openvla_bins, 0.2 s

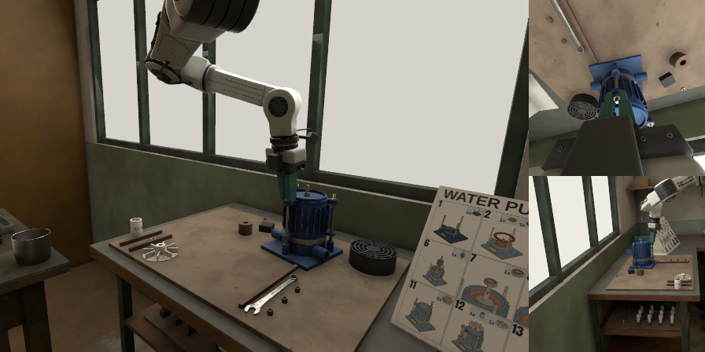R 60 48 752, 9 95 31, -67 -17 72, 12. Base. Camera 378, 4 -98 -20

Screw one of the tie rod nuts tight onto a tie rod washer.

128 128 128 128 128 128 72 128 128 128
